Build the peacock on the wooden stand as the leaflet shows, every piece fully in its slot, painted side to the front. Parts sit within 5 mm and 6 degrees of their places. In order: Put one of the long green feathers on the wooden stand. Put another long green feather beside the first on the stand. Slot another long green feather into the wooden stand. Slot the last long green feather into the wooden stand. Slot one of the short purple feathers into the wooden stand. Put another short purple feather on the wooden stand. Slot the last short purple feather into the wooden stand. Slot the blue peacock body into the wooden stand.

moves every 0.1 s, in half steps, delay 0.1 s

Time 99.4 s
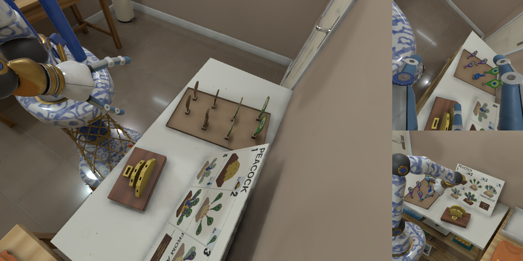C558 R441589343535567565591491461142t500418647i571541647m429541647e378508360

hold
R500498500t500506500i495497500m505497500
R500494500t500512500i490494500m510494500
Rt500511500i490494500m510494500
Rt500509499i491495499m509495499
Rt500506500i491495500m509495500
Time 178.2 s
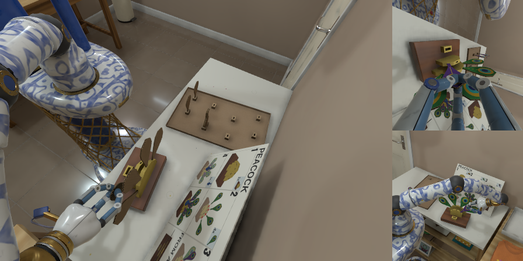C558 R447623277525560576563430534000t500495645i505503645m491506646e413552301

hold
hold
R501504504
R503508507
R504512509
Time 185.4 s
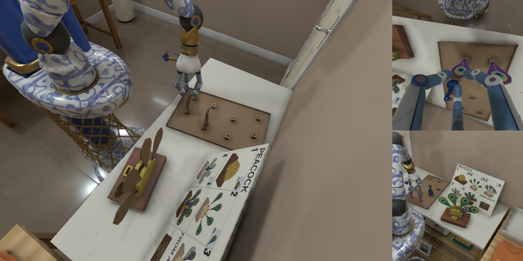C558 R493630376495596474578520560027t500479647i518511646m481511647e440510385

R496532491t500505500i496498500m505497500
R497526493t500505500i496498500m505497500
R497518495t500505500i496497500m505497500
Rt500505500i496497500m505497500
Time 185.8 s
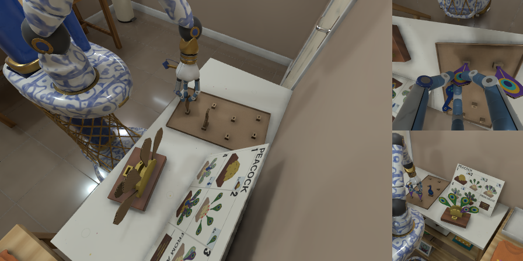C558 R492637374495596473578520559013t500486647i513508647m488507647e445514386

R498502500t500505500i496497500m505497500
Rt500505500i496498500m505497500
Rt500500499i495498500m501500499
Ri495497500
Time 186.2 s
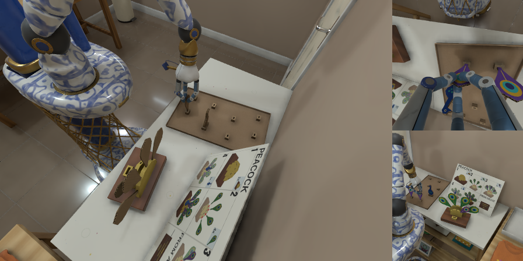C558 R492637374496596473578520559006t500490647i511506647m490506648e445514386

R500500500t500499499i494497499
Rt500506497i492496495m510494495
Rt500519490i477488482m526485482
Rt500529480i467482466m537479466
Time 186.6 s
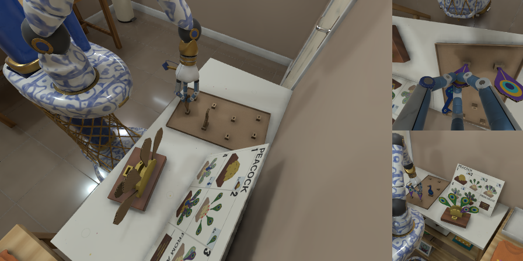C558 R492637374495596473578520559002t500490646i507502646m490505647e445514386

R500496500t500530478i464481462m539478461
R500490500
R500486500i465482463
R500484500
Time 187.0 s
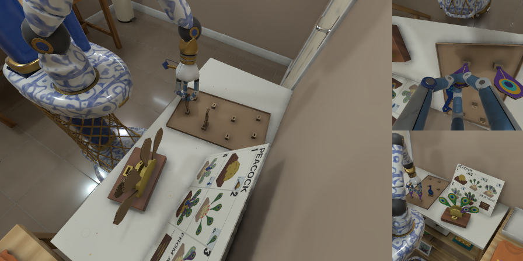C558 R492636374496596473578520559000t500493644i506501645m492505646e444513386

R500480500
R500476500
R500474500
R500474500
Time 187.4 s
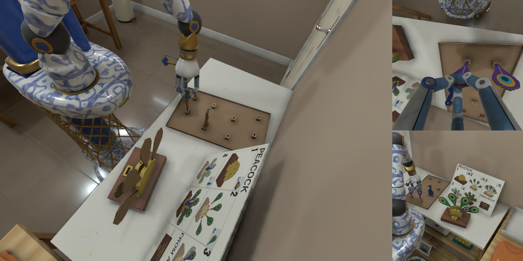C558 R492631374496596473578520559000t500493644i506501645m492505646e442511385

R500478500
R500486498
R500492498
hold
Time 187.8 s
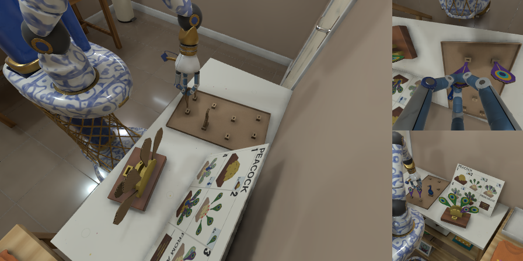C558 R492627374496596473578520559000t500493644i506501645m492505646e439509385

hold
hold
R493496492502498498500
R485492483503498496500
R470484467503500495500
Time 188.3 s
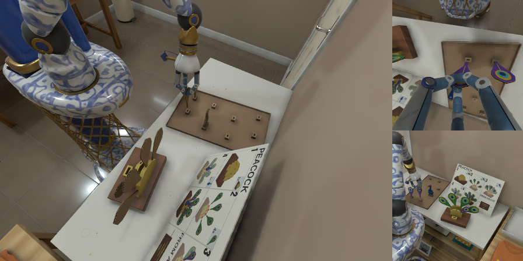C558 R491626373497597474578519560000t500493644i506501645m492505646e437507383

R459478453504498493500
R450472438504498491500
R443468431504498489500
R439468428504496489500
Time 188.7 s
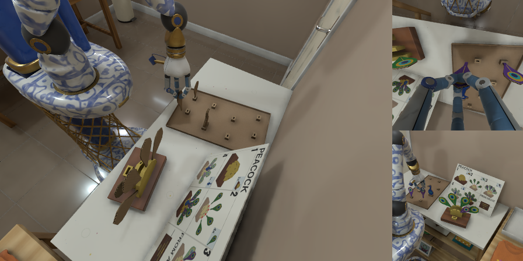C558 R482621361503597477578511561000t500493644i506501645m492505646e423500377

R437468428506496489500
R439468428506498489500
R442468427504498491500
R447472423501498494500
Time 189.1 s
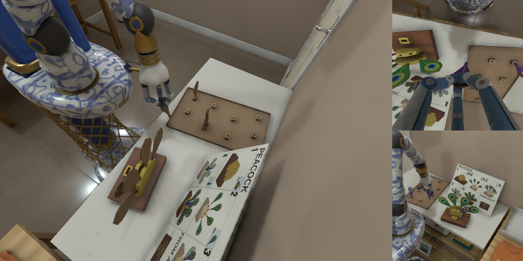C558 R469615346513597482577501563000t500493644i506501645m492505646e405495374

R453476421500498500500
R463478415498500508500
R470482410495500513500
R474486409492500517500
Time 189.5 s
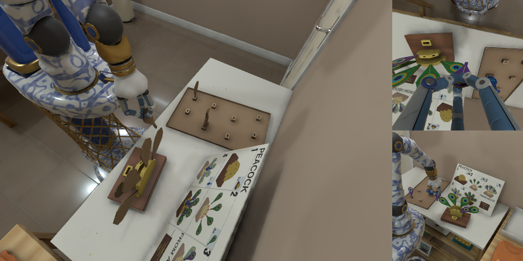C558 R460610330514598483577500564000t500493644i506501645m492505646e400494372

R477486407492500519500
R482492408492500517500
R485502413493500515500
R491512427493500513500
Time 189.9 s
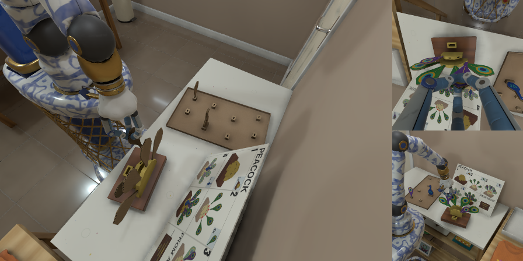C558 R455607310502598479576512564000t500493644i506501645m492505646e407496367

R497518444494500509500
R501516465497500505500
R501512484497500504500
hold
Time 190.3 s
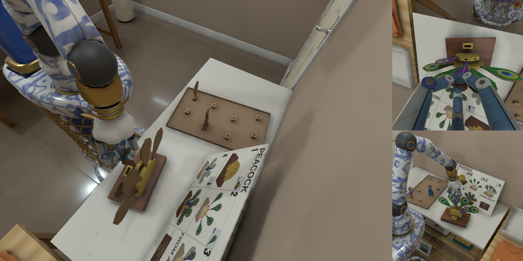C558 R453610297495597477575519564000t500493644i506501645m492505646e416499360

R500502500
hold
hold
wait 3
R500514502e512504501
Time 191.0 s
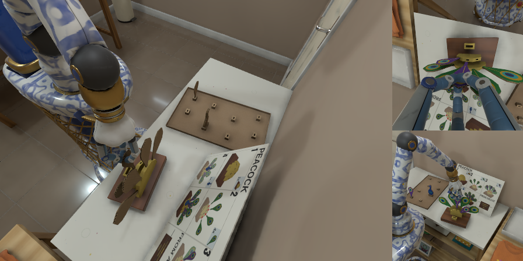C558 R453611297495597476575520564000t500493644i506501645m492505646e416499360

R498526502e519506498
R500522502
R500512500
R500510500
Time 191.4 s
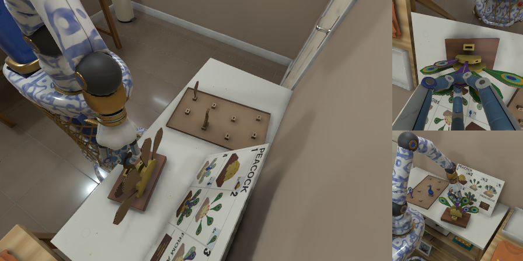C558 R453615297495597476575520563000t500493644i506501645m492505646e419500360

R500510500
R500506500
hold
R500500500
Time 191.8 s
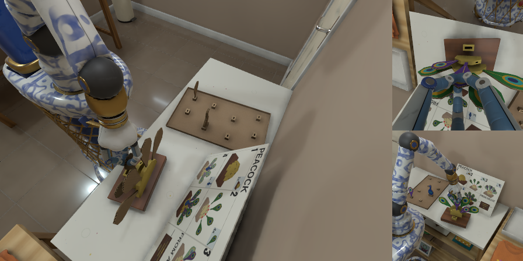C558 R453617297495597476575520564000t500493644i506501645m492505646e420501359

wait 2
R500506500
R500512500
R500514500
R500514502
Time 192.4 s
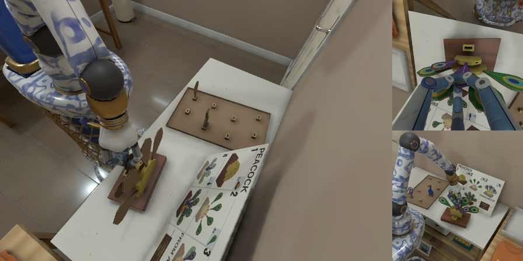C558 R453618297495597476575520564000t500493644i506501645m492505646e421501359

R500514500
R500512500
R498508500
R500506500
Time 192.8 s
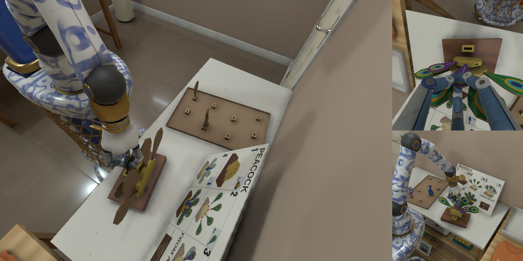C558 R453621298495597476575520564000t500493644i506501645m492505646e423503357

R500504500
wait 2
Rt500522485i471485475m531481473
Rt500508496i489494493m512493493
Rt500499500i501500500m500500501
Rt500499500i501501500m499501500
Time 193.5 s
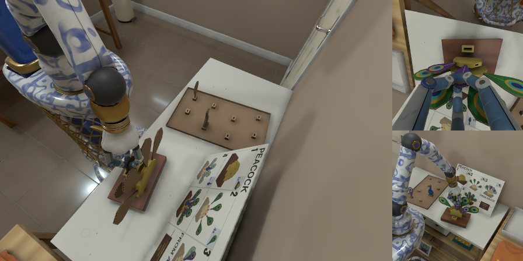C558 R453622297495597476575520564000t500493645i506501645m492505646e423503357

Rt500499499i501501499m499501499
Rt500499499i501501499m499501499
Rt500494500i506504500m496503499
Rt500486501i511508501m490506499
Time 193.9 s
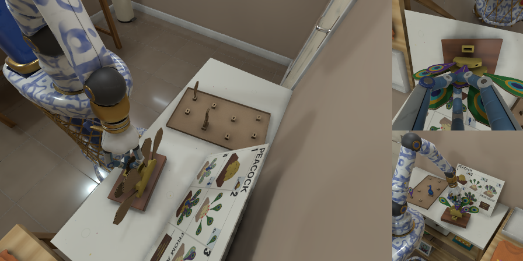C558 R453622298495597476575520564005t500490645i508502645m489506647e423503357

Rt500482502i514510502m487507500
Rt500489501m491505500
Rm495502501
hold
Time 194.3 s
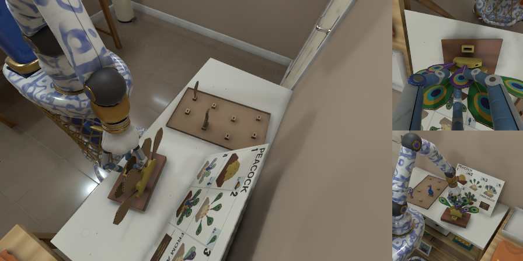C558 R453622297495597476575520564034t500473646i521511647m478513646e423503357

Ri501501500
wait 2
R500494502
R501484504
R502470509
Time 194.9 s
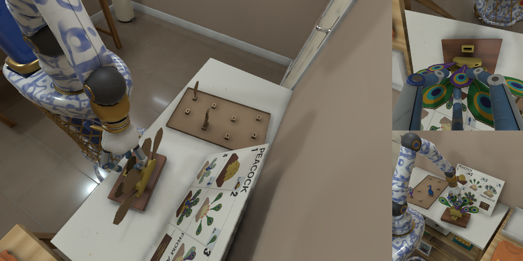C558 R453621298495597476575520564038t500473646i523513647m476513647e423503358

R505458513500500498500
R515450524502500492500
R525446536502498488500
R534452552504498482500
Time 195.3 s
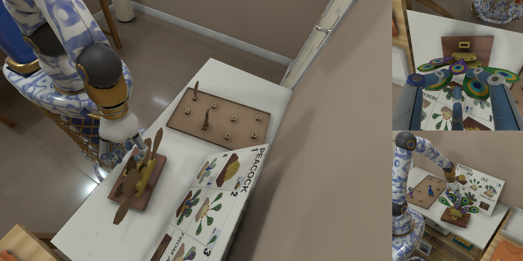C558 R456612302499597476575517564038t500473646i523513647m476513647e416499362

R543460566505498477500
R547472577504498472500
R550480582504498470500
R549484586506498471500
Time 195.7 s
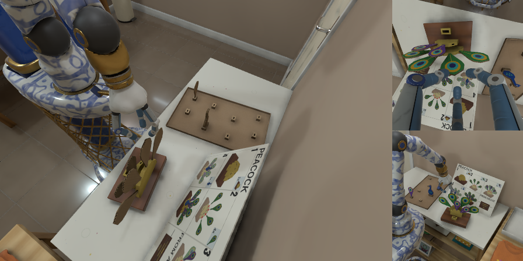C558 R467603319520596478576499565038t500473646i523513647m476513647e403495371

R549486588506498471500
R549486590506498471500
R547488589506498473500
R545498587508498479500
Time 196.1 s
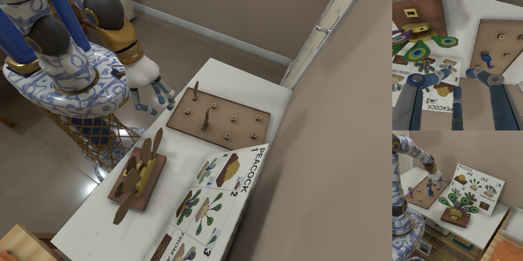C558 R478600339539590482573481566038t500473646i523513647m476513647e395494376

R543508587511496486500
R541522588517496497500
R537534587521498508500
R535544585521498515500
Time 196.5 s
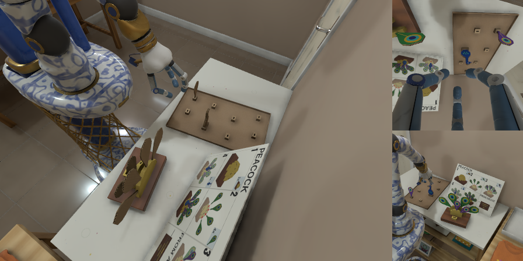C558 R487604358542591492572473564038t500473646i523513647m476513647e401494376

R533548585523496519500
R531550586524496521500
R531550584524496521500
R531546584525498519500
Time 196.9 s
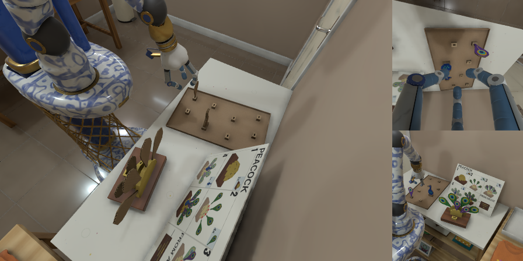C558 R493615377527596508575474561038t500473646i523513647m476513647e418498375

R530542580523498517500
R525536567518498514500
R518528551512498511500
R510520531
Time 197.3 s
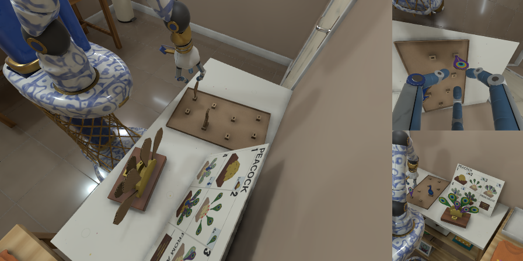C558 R498622390516597519577475559038t500473646i523513647m476513647e429503374

R505514513504500501500
hold
R502502500
hold
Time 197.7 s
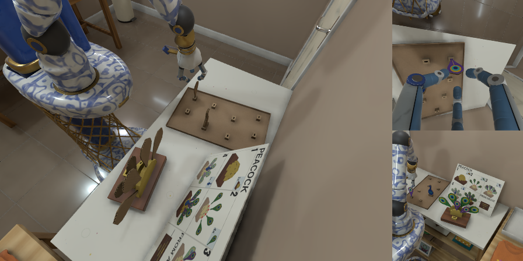C558 R499624393515596522577475559038t500473646i523513647m476513647e434505374

R500500500
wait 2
R505508503t500502501i497498500m503499500
R511520506t500504501i495497500m505498500
R511530508500502500500t500504500m505498500
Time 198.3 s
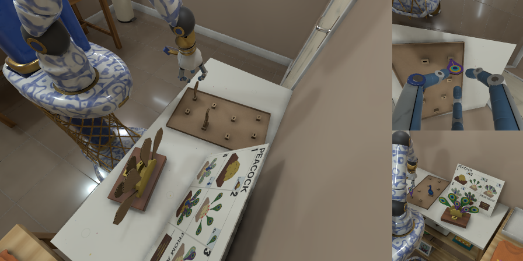C558 R500627394515596522577475559033t500475647i521512647m478512647e436507374

R508536510t500506500i495497500m505497500
R506536509t500506500i495497500m505497500e527518510
R502534509t500505500i495497500m505497500
R499526506t500506500i495497500m505497500
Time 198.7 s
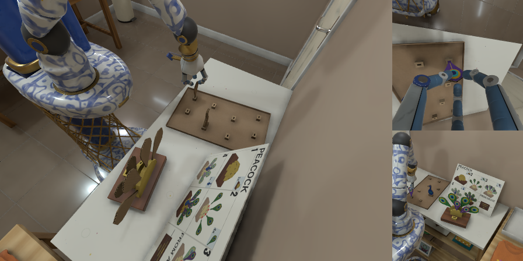C558 R501634396515596522577475558022t500481647i516509647m483510647e441510375

R499518506t500506500i495497500m505497500
R499510504t500506500i495497500m505497500
Rt500506500i494497500m505497500
Rt500506500i494497500m505497500
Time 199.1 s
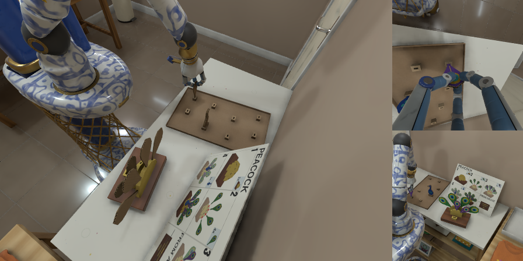C558 R501637397515596522577475558007t500489647i510505647m489506647e444512376

Rt500502499i494497499m501499499
Rt500507496i490495494m511494494
Rt500519487i476487480m526484479
Rt500529479i466481465m537479465
